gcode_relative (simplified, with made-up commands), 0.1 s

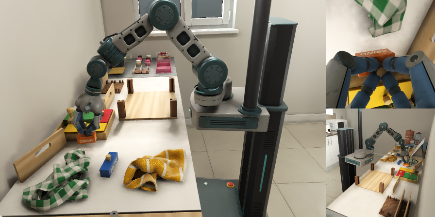R 581 277 96, 32 7 -95, 81 -54 23, 14, tips 0 -18 156, 18 0 156, 0 15 154, -14 0 154. Base. Camera 153 1075 575, 13 -89 -43, -99 -12 -4

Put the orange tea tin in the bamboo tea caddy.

G91 G1 X1.4 Y-2.3 Z16.1 A0.0 B0.0 C0.0 S0.0
